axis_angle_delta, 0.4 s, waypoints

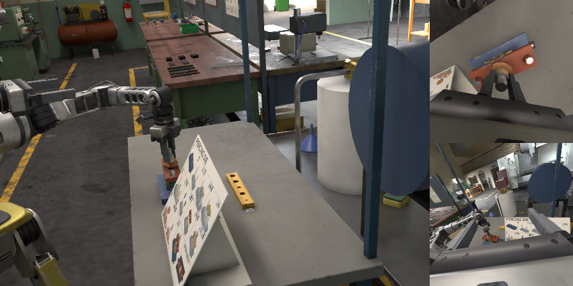R 362 86 476, 38 92 -7, 92 -38 -4, 110. L 302 494 127, 0 0 -100, -9 100 0, 28. Base. Camera 1217 -551 703, -53 76 -37, 84 54 -9

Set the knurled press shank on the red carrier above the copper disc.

right position: 0.0 0.1 0.0
left rotation: 0.92 0.38 -0.07 0.7; gripper: 4.3
base: 0.1 0.0 0.0
